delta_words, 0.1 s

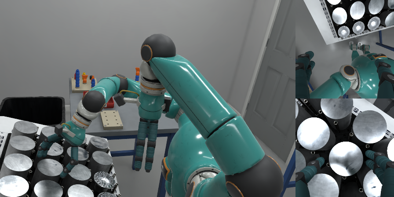R -232 590 689, -46 81 -36, -79 -19 58, 89, tips 0 -53 146, 12 52 147, -12 54 147. L 40 386 546, 0 100 0, 5 0 100, 126, tips 0 75 145, 12 -74 147, -12 -74 147. Base. Camera 1630, 5 43 90, 99 -12 0

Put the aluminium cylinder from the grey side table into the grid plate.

R right 18 up 33 away 14 tipaway 0 close 1t500500500i500501500m500499500 L right 0 B500500500
